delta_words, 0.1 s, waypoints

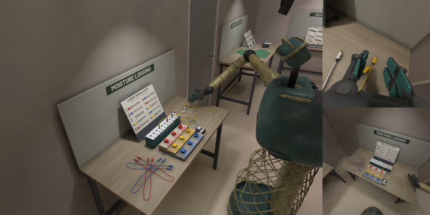R 260 1079 1926, -78 58 25, 31 0 95, 51. Base. Camera 1166, -2 52 86, 100 5 0

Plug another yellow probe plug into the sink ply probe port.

R left 18 down 9 away 8 tipaway 3 cw 10 tipleft 7 B500500499
